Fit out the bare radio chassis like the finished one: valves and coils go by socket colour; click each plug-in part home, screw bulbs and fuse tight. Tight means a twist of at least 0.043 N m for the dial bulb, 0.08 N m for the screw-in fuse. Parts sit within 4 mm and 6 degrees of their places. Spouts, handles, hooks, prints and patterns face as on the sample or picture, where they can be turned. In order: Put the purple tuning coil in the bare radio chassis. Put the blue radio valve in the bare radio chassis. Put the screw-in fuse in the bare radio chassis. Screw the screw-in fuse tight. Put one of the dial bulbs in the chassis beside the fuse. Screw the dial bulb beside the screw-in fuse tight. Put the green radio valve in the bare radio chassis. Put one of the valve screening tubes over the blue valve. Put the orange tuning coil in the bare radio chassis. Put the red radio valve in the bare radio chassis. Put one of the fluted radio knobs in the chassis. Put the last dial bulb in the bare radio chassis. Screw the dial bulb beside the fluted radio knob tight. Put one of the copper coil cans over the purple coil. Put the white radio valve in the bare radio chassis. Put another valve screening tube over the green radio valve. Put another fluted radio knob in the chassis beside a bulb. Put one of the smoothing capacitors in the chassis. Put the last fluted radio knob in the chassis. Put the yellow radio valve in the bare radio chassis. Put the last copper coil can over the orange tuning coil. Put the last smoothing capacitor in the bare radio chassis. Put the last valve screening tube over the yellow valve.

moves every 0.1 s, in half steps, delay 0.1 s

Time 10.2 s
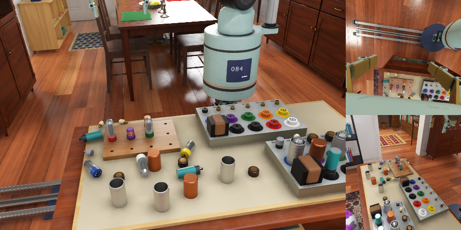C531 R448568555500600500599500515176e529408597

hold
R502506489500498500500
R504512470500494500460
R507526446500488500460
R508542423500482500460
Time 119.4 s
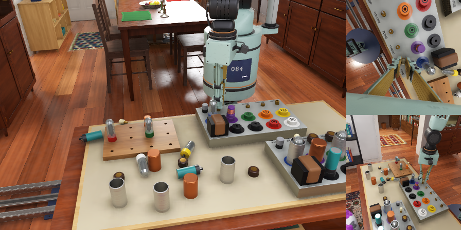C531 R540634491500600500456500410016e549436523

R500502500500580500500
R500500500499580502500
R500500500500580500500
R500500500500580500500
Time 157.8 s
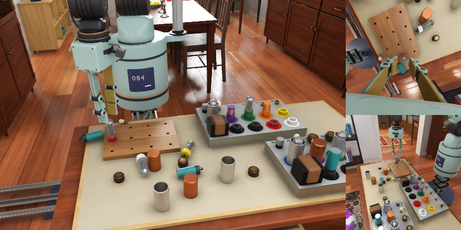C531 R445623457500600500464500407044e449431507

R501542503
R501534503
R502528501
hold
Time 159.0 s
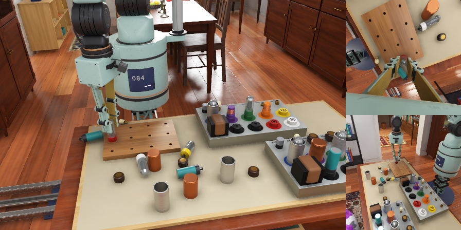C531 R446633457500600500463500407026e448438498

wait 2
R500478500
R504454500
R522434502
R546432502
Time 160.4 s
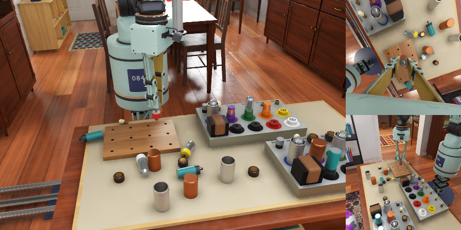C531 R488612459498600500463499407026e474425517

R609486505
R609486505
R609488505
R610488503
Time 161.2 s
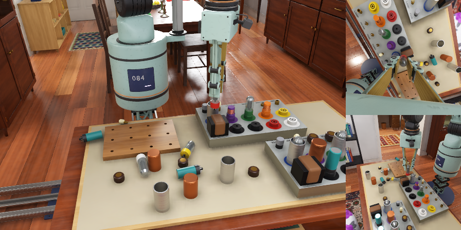C531 R536605461498600500463499407026e500427524

R612486504
R612486504
R611492506
R609498505
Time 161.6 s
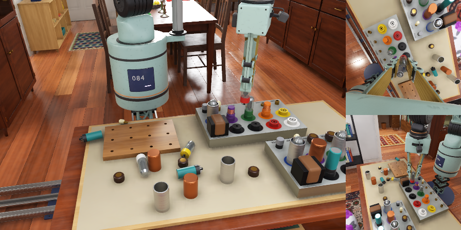C531 R560602462498600500463499407026e512430526

R606516502
R594540502
R567560501
R535566500
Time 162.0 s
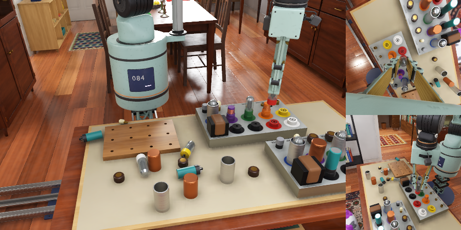C531 R581607464498600501463500407026e525437525

R513556498
R503538499
R500518500
hold
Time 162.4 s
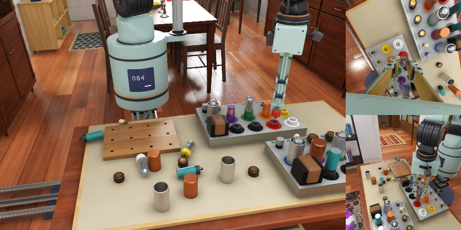C531 R584617464500600500464500407026e531444521

hold
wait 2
R497508501
R497514501
R499516502
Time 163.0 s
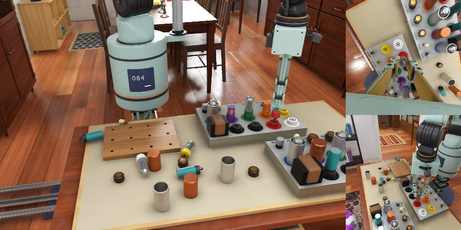C531 R584618464500600500463500407026e532444521

R499512502500498500500
R499512502
R500512500
hold
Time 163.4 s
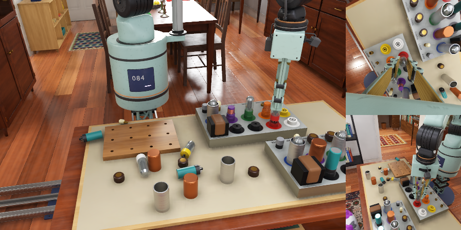C531 R584621464500600500464500407026e533446520

R500504500
hold
hold
R500516500
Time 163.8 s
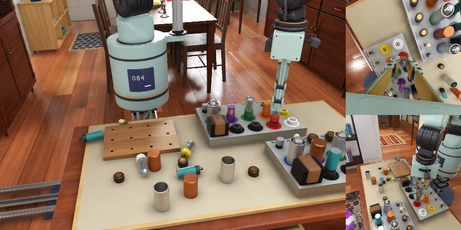C531 R584621464500600500464500407026e533446519

R500530500
R500534500
R500532500
R500532500
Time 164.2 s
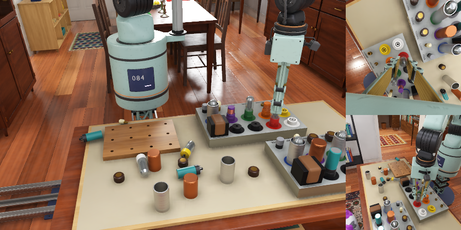C531 R584624464500600500464500407026e534447518

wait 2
R500522500
R500512500
R500504500
R500500500
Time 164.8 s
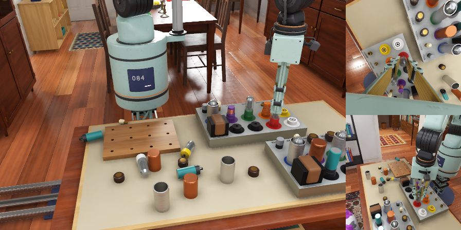C531 R584624464500600500464500407026e534447518

R500498500
hold
hold
R500498500500500500513
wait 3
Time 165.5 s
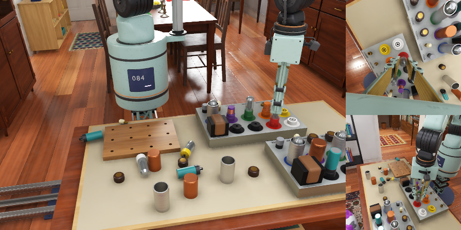C531 R584624464500600500464500407032e534447518

hold
hold
R500488500
R500468500
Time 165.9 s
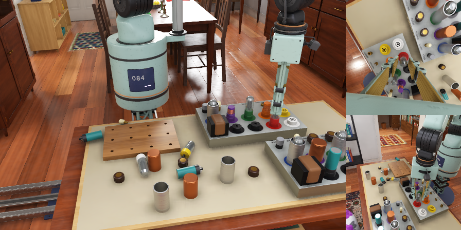C531 R584623464500600500464500407039e533447519

R495448492500500500506
R486440477
R474456454
R460488430
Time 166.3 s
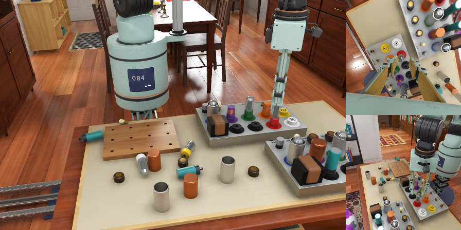C531 R582612460500600499464500407045e529442522

R452518416
R450526412
R452524413
R450526412
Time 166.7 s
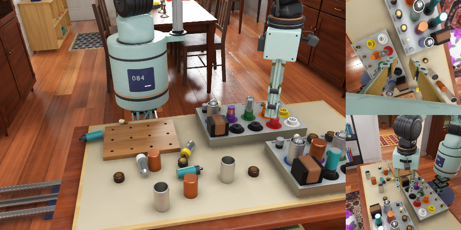C531 R572614443500600501464501407045e523446511

R450530412
R451536417
R457548423
R463564434
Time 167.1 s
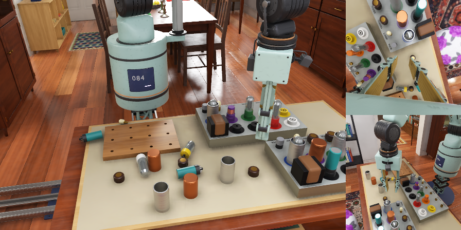C531 R562621424500600502464502407045e518454498

R473572451
R484570472
R494556487
R498542496
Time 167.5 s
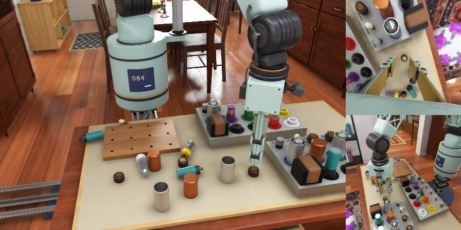C531 R557636415500600502464502407045e517466487

R500524500
R499510502
hold
hold
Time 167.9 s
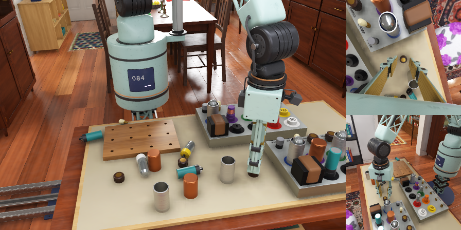C531 R556640415500600500464500407045e518469485

hold
hold
R500518500500502500500
R500534500
R500538500
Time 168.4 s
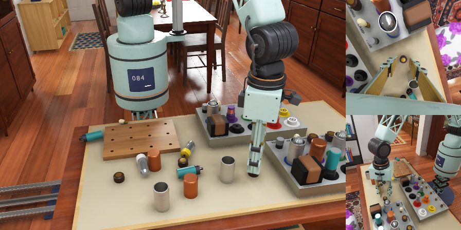C531 R556641415500600500464500407045e518470485

R500526500
R500514500
hold
hold
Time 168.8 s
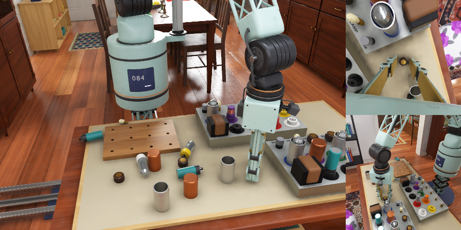C531 R556648415500600500463500407046e520474483

R500498500498500499473
hold
R500500500500500500500
hold
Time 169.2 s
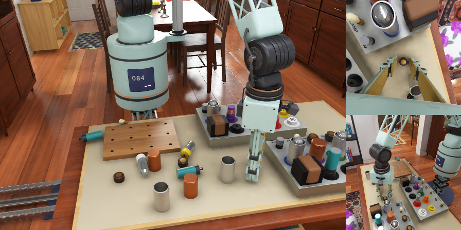C531 R556647415500600499463500407041e519473483

hold
hold
hold
hold
R499480502
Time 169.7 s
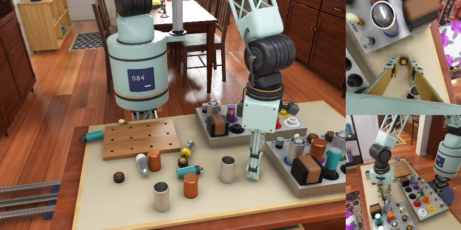C531 R556647415500600500463500407028e519473483

R501454505
R507430523
R515424541
R522432564
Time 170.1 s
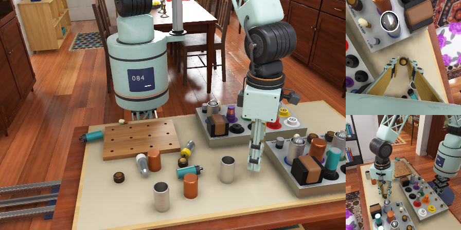C531 R557639417501600499463500407028e518467487

R528446582
R532466591
R532476598
R534484599
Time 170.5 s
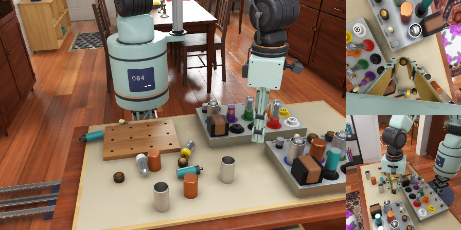C531 R562627433501600498463498407028e520453501

R534486599
R535488598
R534488599
R534488599
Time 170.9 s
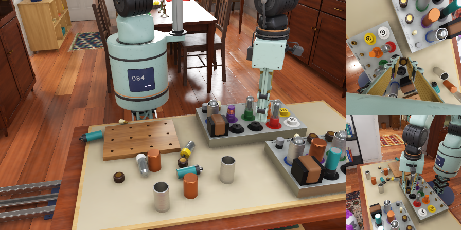C531 R570623455500600498463498407028e525445514

R534488599
R534486599
R536488600
R535496598
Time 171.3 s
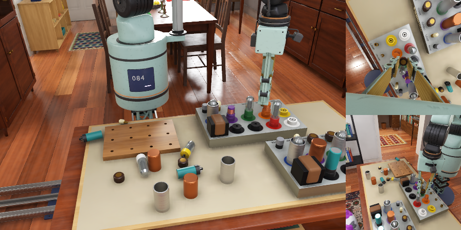C531 R577620477500600498463498407028e529439527

R532512591
R523532567
R515548541
R509548517
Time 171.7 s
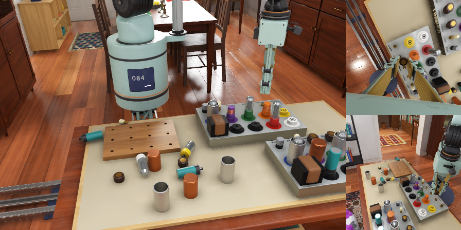C531 R583622496500600498463498407028e536437537

R502534504
R501516498
hold
hold
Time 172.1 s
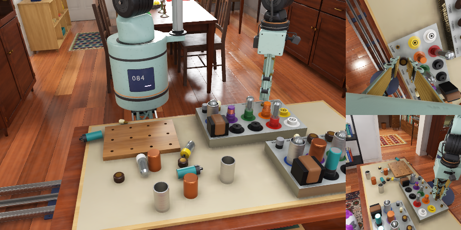C531 R584630498500600500463500407028e540442534

hold
hold
R497508501
R496516502501498498500
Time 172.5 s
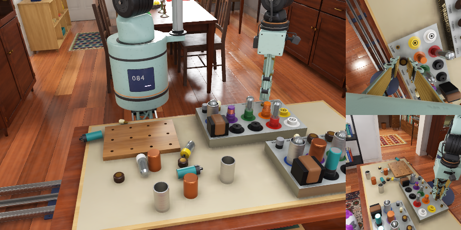C531 R584630498500600500463500407028e540441534

R496518502
R499514502
R500508500
R500504500
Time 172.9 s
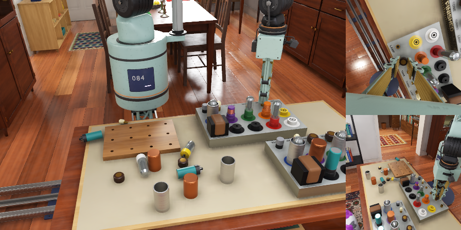C531 R584633498501600500464500407028e541443532

hold
hold
R500512500
R500524500
R502530501
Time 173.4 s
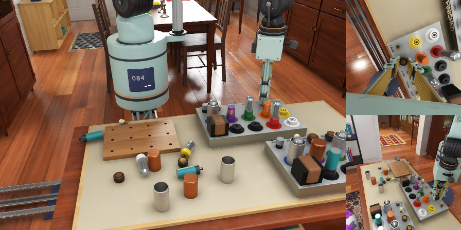C531 R583634498501600500464500407028e542444532

R502530501
R502532501
hold
hold
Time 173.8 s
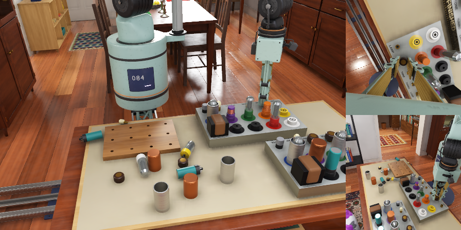C531 R583636498501600500464500407028e543445531

R500520500
R500508500
R500500500
R502494501
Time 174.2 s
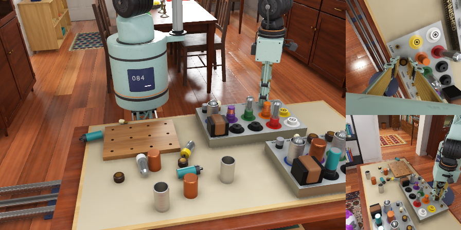C531 R583636498501600500464501407028e542445531

R502492501
hold
R500492500
hold
R500492500500500500513
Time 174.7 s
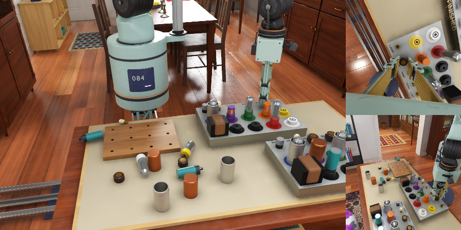C531 R583636498501600500464501407028e542445531

hold
hold
hold
R500498500
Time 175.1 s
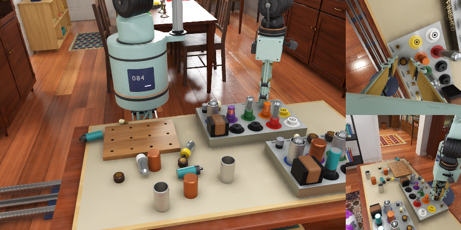C531 R583634498501600500464500407041e542444532

R499476502503500502500
R495452501507500504487
R473432498514498504500
R448426497523496504500
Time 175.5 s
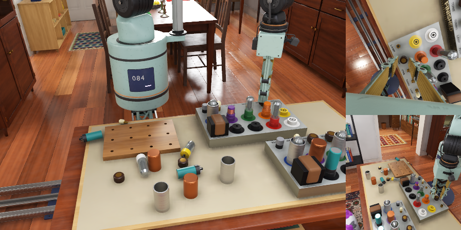C531 R583629499500600502464502407041e539441533

R420444497528496500500
R402472497530496497500
R392496494530496492500
R392510494528496489500
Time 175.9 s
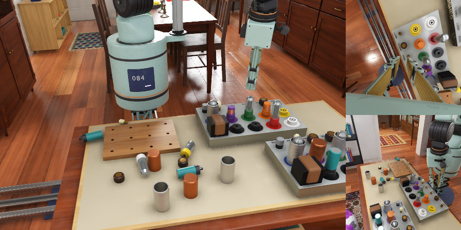C531 R567617498500598519467518407028e524435528

R395514496524498484500
R400514496520500482500
R404514496518500481500
R410514495514502480500
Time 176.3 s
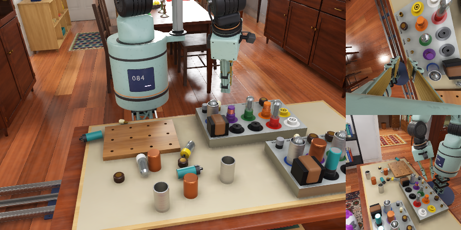C531 R544619497512592536473538412028e507436513

R411514496511502478500
R414512495506502478500
R419512496504504477500
R419510499500504477500
